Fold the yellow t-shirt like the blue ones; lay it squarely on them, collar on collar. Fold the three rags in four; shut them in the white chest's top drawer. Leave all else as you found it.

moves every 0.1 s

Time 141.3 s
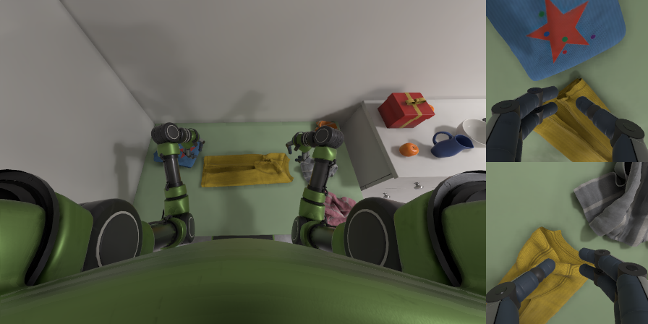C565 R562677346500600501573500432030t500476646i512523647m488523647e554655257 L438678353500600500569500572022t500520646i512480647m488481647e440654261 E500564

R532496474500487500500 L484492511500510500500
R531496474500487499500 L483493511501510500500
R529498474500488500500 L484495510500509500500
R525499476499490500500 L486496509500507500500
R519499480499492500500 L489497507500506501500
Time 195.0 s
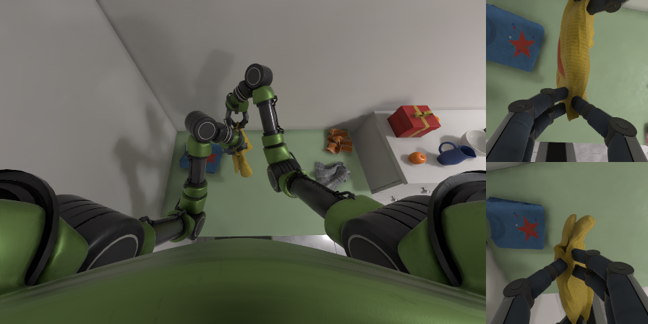C565 R490646369496599489600504497002t500493646i512513647m488511647e534635304 L489646336506598520600493504002t500513646i512494647m488494648e448653266 E500564

hold
hold
hold
hold
hold
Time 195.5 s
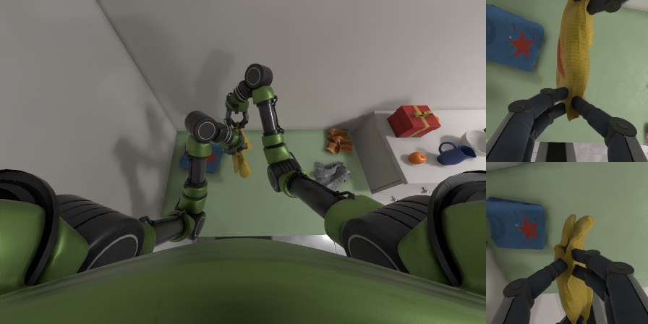C565 R490646369496599489600504497002t500493646i512513647m488511647e534635304 L489646336506598520600493504002t500513646i512494647m488494648e448653266 E500564

R497499499 L497499499501500500500
R493499500500500501500 L492499500
R488499501500501502500 L486499501503499501500
R483498502500501503500 L482499502504499501500
R479498503500501503500 L478499502505499501500
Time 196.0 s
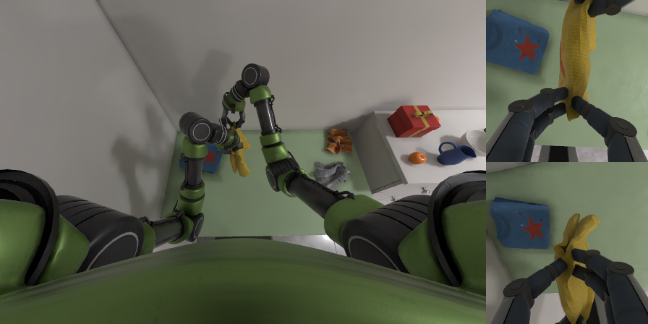C565 R485646370493599489600507496002t500493646i512513647m488511647e533635304 L483646337505597523600494504002t500513646i512494647m488494648e447654265 E500564

R476498504500501504500 L474499503505499501500
R475499504500502504500 L472499504505498501500
R475499505501502504500 L472500504505498502500
R474499505501502504500 L472499504506498502500
R475498505501502505500 L473499504506499502500
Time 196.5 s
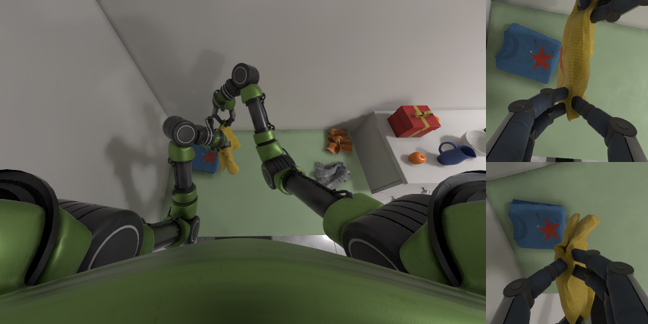C565 R475646372488599489599511494002t500493646i512513647m488511647e529632306 L472646339503595530600495506002t500513646i512494647m488494648e444654261 E500564

R475498505500502505500 L473500505506499505500
R475499505501502506500 L473500505505499508500
R475500505501502506500 L473500505505498510500
R475500506501502507500 L474500506505498511500
R475500506501502507500 L474500506505498512500
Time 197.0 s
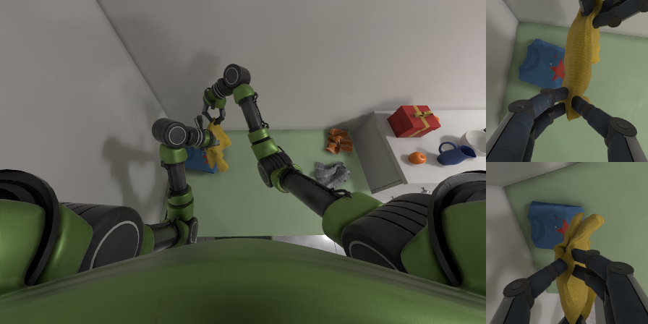C565 R462646376478597490597521490002t500493646i512513647m488511647e525630307 L458646343490592539599507508002t500513646i512494647m488494648e443655259 E500564

R475500506501502507500 L474500506505498513500
R475501506501502506500 L474500506505498512500
R475500506501502506500 L474501506505498512500
R475501507502503507500 L474501506505499512500
R475501507502503507500 L474501506504499512500
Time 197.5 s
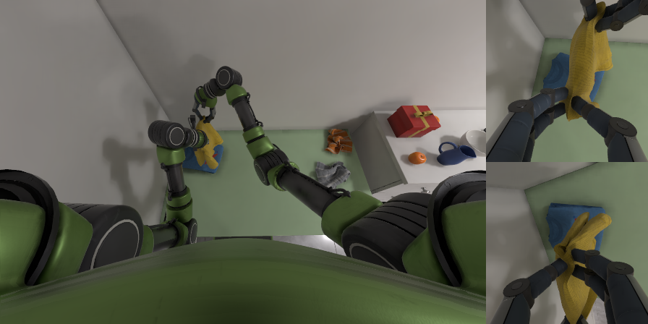C565 R450647379469595493594530488002t500493646i512512647m488511647e522628308 L446647346473585545596525512002t500513646i512494647m488494648e443655257 E500564

R476501506501503507500 L474501506504498512500
R476500506501502507500 L474501506505498512500
R475500506501502507500 L474501506504499511500
R475500506502502506500 L474501507503501510500
R475500506502502506500 L474501507502502509500
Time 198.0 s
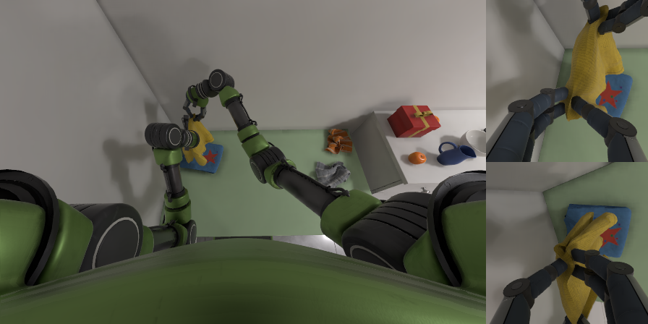C565 R439647382460592495591539485002t500493646i512512647m488511647e519625309 L434647349460578548591538515002t500512645i512494647m488494648e442655256 E500564

R476501507502503506500 L474501507501502509500
R475500507501503507500 L473500506501502509500
R475500506501502507500 L474500506500502508500
R475501506501502507500 L474500506501502508500
R476501506502502507500 L474501506500503508500
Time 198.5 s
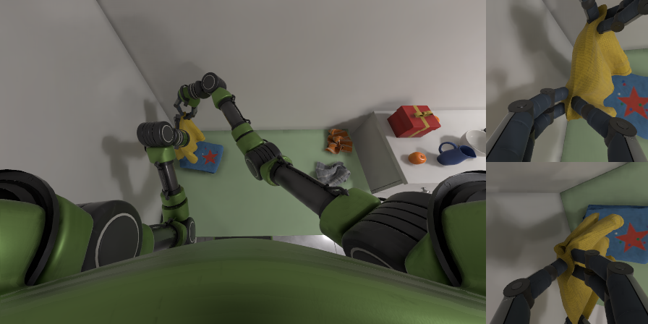C565 R426648386450587498586548483002t500493645i512512647m488511647e515621311 L421648353451571551586550512001t500512645i512494647m488494648e441655257 E500564

R475501505502503507500 L474502505500502508500
R475502504502503506500 L474502505499501507500
R475503504502502506500 L474504505499500506500
R476505504502502506500 L474505504498499505500
R477507503502502506500 L476506503497499505500
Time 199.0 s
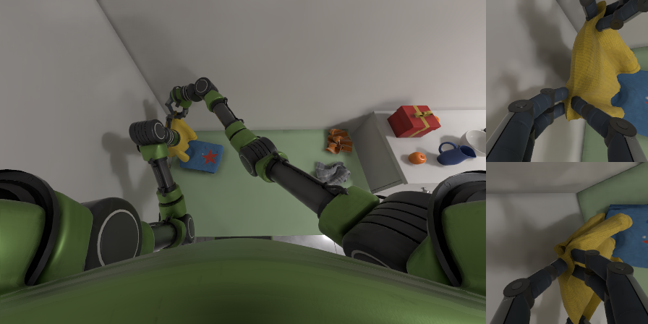C565 R414650388443582502580557481002t500493645i512512647m488511647e510616312 L408650356445567550581558510001t500512645i512494647m488494648e440655259 E500564

R479507502502501506500 L479506503497499504500
R484505501501501505500 L485505502498499503500
R490503501501501504500 L490504501499499502500
R495501500 L495502499
hold
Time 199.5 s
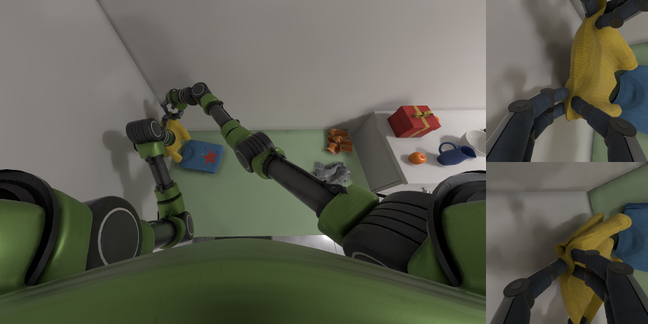C565 R408652390438578504577561481002t500493645i512512647m488511647e507611313 L402652357442567548578561509001t500512645i512494647m488494648e439654261 E500564

hold
hold
hold
hold
R502499498 L501498499
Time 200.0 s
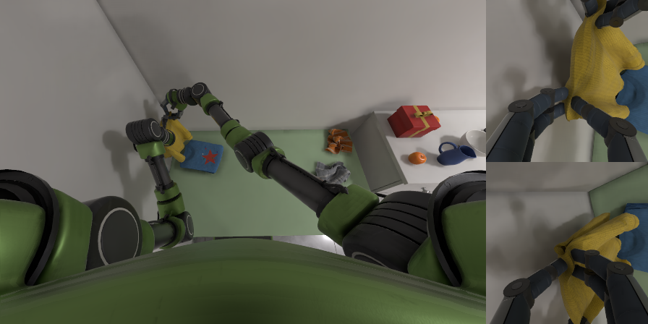C565 R408652390438578504577562481002t500493645i512512647m488511647e506611314 L402652357442566548578562509001t500512645i512494647m488494648e439654261 E500564

R502498497 L502498499
hold
hold
hold
hold
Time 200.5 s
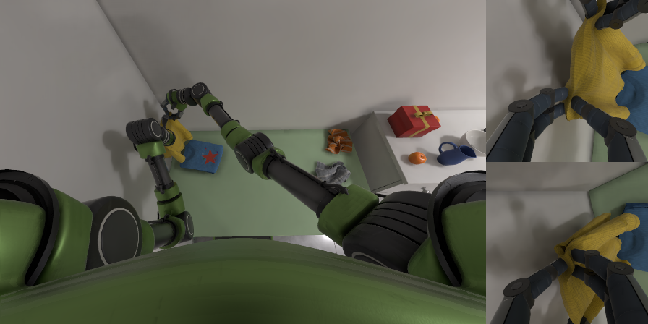C565 R408652389438578504577561481002t500493645i512512647m488511647e507612313 L402652357442566548578562509001t500512645i512494647m488494648e439654261 E500564

hold
hold
hold
hold
hold
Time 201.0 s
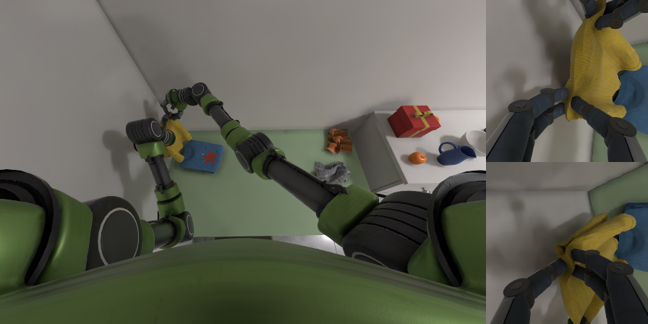C565 R408652389438578504577562481002t500493645i512512647m488511647e507612313 L402652357442566548578562509001t500512645i512494647m488494648e439654261 E500564

hold
hold
hold
hold
hold
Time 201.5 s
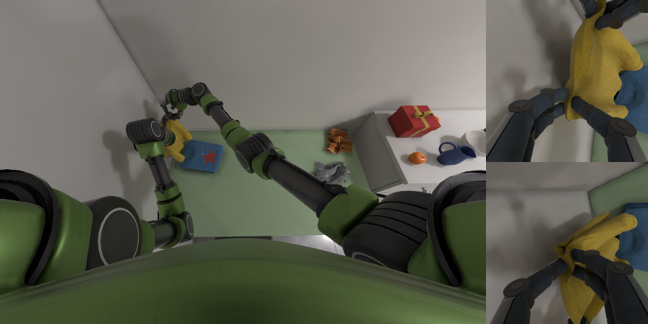C565 R408652389438578504577562481002t500493645i512512647m488511647e507612313 L402652357442566548578562509001t500512645i512494647m488494648e439654261 E500564

hold
hold
R499500499 L498500499499500501500
R496502499 L495502499499499502500
R492504500501500499500 L491504500498498502500
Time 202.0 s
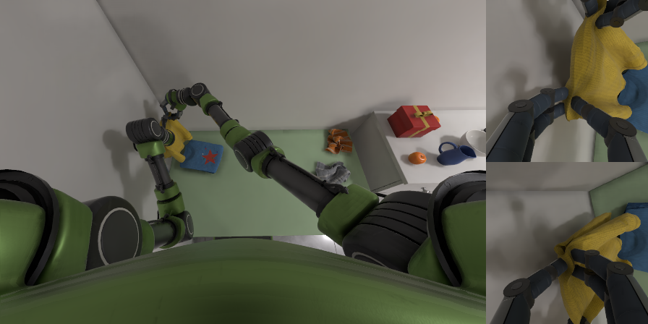C565 R407653389438578504577561481002t500493645i512512647m488511647e506610314 L401653357441566546577563509001t500512645i512494647m488494648e439654261 E500564

R489507500501501499500 L489507501497498502500
R491510500502502500500 L491511501496499502500
R495514499502503500500 L494515500495501501500
R499519499503504501500 L498518499496502498500
R501520498503505501500 L500520499496503496500
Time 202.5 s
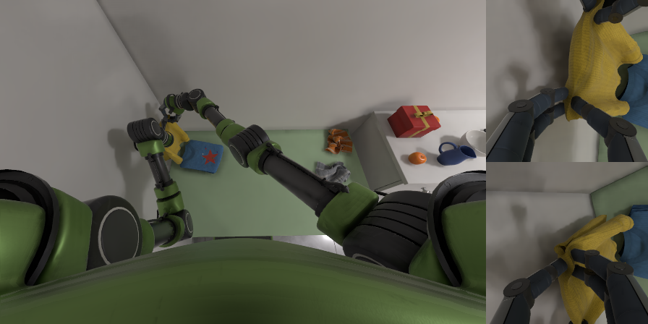C565 R403659390438578509576562480002t500493645i512512647m488511647e502605315 L398659357441569542577563505001t500512645i512494647m488494648e439654262 E500564

R502520498502505501500 L501519499497504496500
R503516497 L502516499497503496500
R508511497500500501500 L506512498497500498500
R514507496498497501500 L512508497497498500500
R521505496497495500500 L520505496496497502500
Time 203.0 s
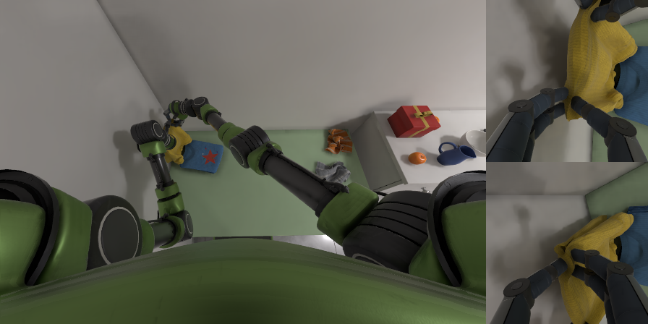C565 R405666390438578510575563479002t500493645i512512647m488511647e503606315 L399666357445573540580560501001t500512645i512494647m488494648e439654261 E500564

R525503495497494500500 L525504495496496502500
R527503494497494500500 L527504494496496502500
R527503493496494500500 L526505494497496502500
R525504494497495500500 L523505495497497501500
R523505494 L521506495497499500500
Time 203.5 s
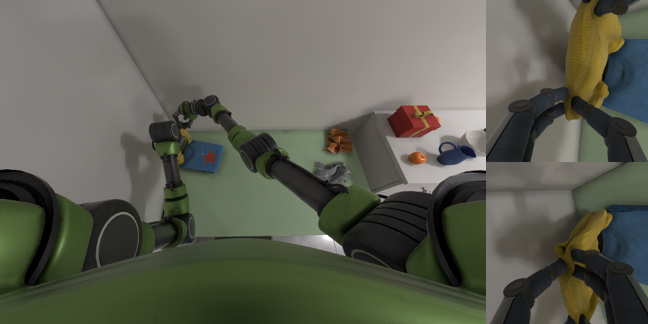C565 R416668388438578500577562483002t500493645i512512647m488511647e510613314 L410668355440574532578563502001t500512645i512494647m488494648e441655260 E500564

R521506495499499500500 L521506496497500499500
R521506495498499501500 L521507495
R521506495 L521507495498500499500
R522507495 L521507495498500499500
R521507495499499500500 L521507496497500499500
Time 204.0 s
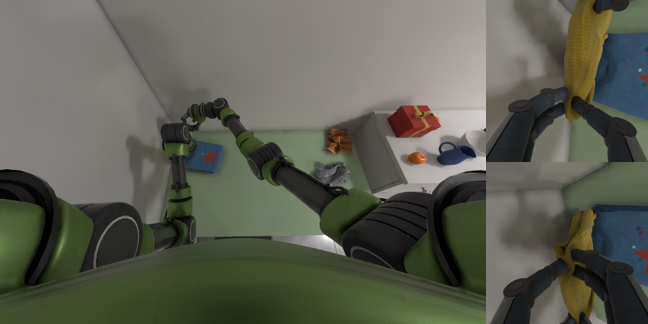C565 R425672386437578498577562482002t500493645i512512647m488511647e516622311 L419672354441575529579562499001t500512645i512494647m488494648e442655259 E500564

R520508495499498500500 L520508496497500499500
R520508496 L519509496
R519508496499499501500 L518509496498500499500
R513505497 L513506496
hold
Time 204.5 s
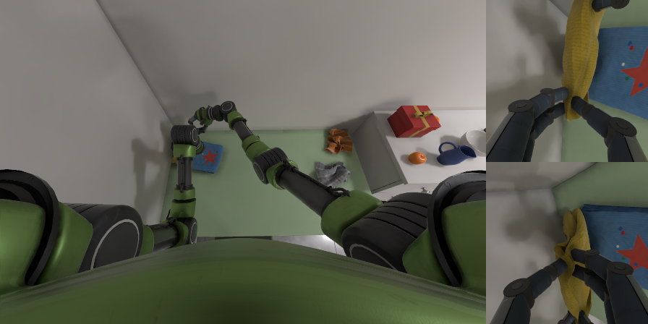C565 R432676385437577496577562483002t500493645i512512647m488511647e521626309 L426676352442577527579561497001t500512645i512494647m488494648e442655258 E500564

hold
hold
hold
hold
hold
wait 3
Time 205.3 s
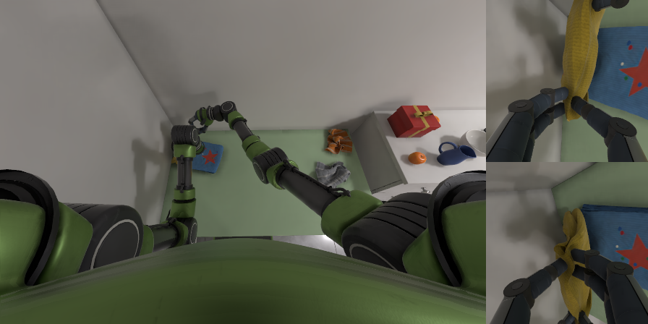C565 R433676385437577496577562483002t500493645i512512647m488511647e521626309 L427676352442577527580560497001t500512645i512494647m488494648e443655258 E500564

R508503497 L507503498
R514507496 L513507497
R518510496 L518511496
R519511496 L519511496
R518512496 L518512496
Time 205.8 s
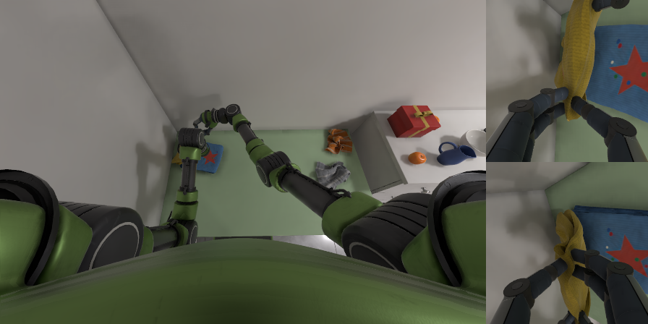C565 R438680384437577496577562483002t500493645i512512647m488511647e524629307 L432680351442577527580561497001t500512645i512494647m488494648e443655256 E500564

R518513495 L517513495
R517513496 L517514495
R517513496 L517514496500501499500
R517513496 L516514496
R517514496 L516514496
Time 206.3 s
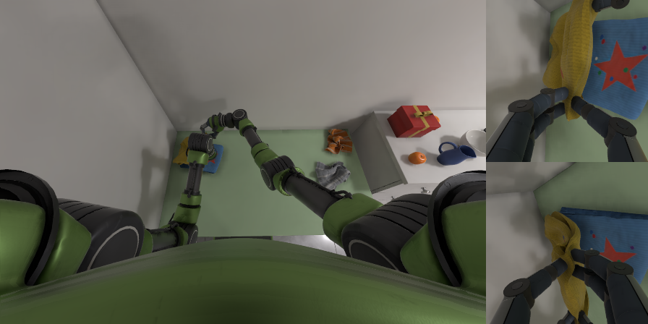C565 R446686383437577496577562483002t500493645i512512647m488511647e528632305 L440686350443577527580560497001t500512645i512494647m488494648e443655253 E500564

R516513496 L516514496
R515514496 L516515496
R515514496500501500500 L515515496501500501500
R515515497 L515515496
R515515496 L514515496
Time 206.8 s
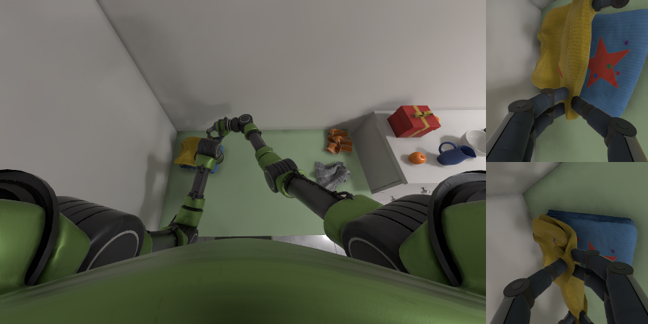C565 R452693382437577496576562482002t500493645i512512647m488511647e531635303 L446693349442577528579561497001t500512645i512494647m488494648e443655252 E500564

R514515496500500501500 L514516497500500501500
R514516496 L514517497
R514517497501500501500 L514517497501500501500
R514517497501501501500 L513516497501500501500
R513517497 L512517496501500502500
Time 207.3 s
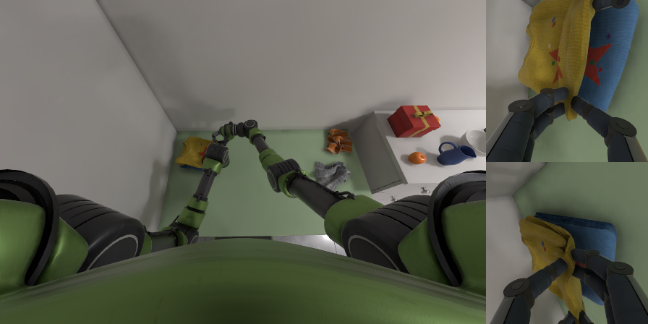C565 R458701380435576497575563482002t500493645i512512647m488511647e533635304 L452701348440575528578562498001t500512645i512494647m488494648e443655251 E500564

R512517497501501502500 L512517497501501502500
R512517497 L511518496501501502500
R511516497501501502500 L510516497
R509513497 L509514497501500502500
R506510498 L507511498
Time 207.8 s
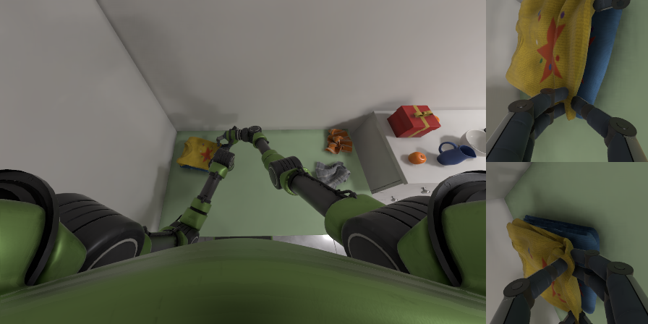C565 R463708380433575499574565482002t500493645i512512647m488511647e535634306 L456708347438573529576565498001t500512645i512494647m488494648e443655251 E500564

R505507498500500501500 L505509498501500501500
R503504498
hold
hold
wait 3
R500499499 L500500499
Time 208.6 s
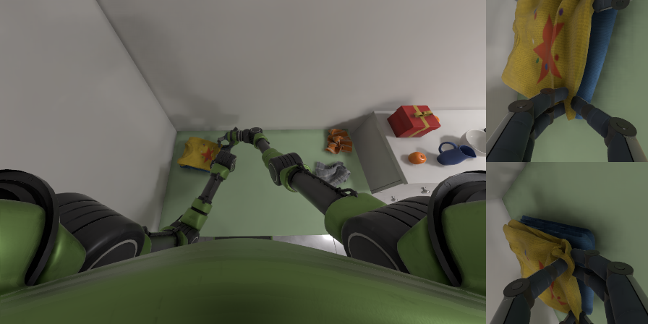C565 R464710380433574498573566482002t500493645i512512647m488511647e535632308 L457710347438573530576565499001t500512645i512494647m488494648e443655252 E500564

hold
hold
R500499499
hold
hold
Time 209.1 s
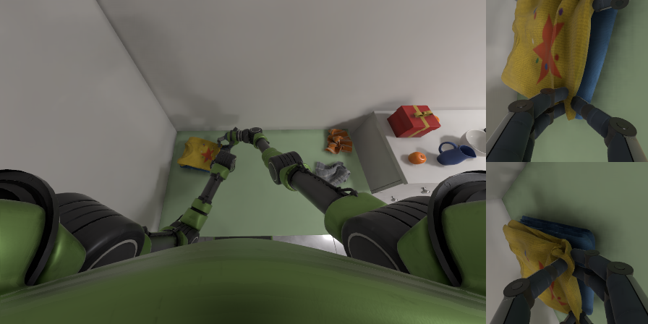C565 R463710380433574498573566482002t500493645i512512647m488511647e534631309 L457710347438573530576565499001t500512645i512494647m488494648e443655251 E500564

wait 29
Rt500515491i500487494m500487494 Lt500484492i500512494m500514493
R501499499t500499497i500499497m500499497 Lt500497497i500497498m500499497
Rt500486500i500509499m500510499 Lt500509500i500485500m500486499
Rt500483501i500511500m500513500 Lt500512501i500483500m500484499
R501499498t500483501i500512501m500513501 Lt500513501i500484500m500484499
Rt500492501i500506501m500506501 Lt500507501i500492500m500492500
